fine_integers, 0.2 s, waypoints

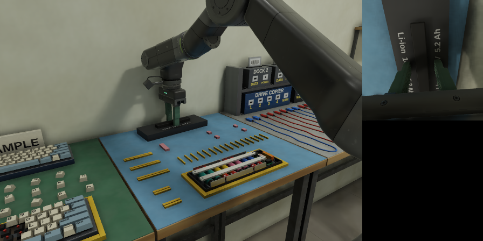R 764 25 35, 0 0 -100, 100 7 0, 38. Base. Camera 17 410 337, 82 -46 -34, -50 -87 -2
76390,2520,3490,21432,22907,-7,3814,0,0,0

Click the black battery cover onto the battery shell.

76420,2489,3509,21474,22953,-8,14,-3,22,0
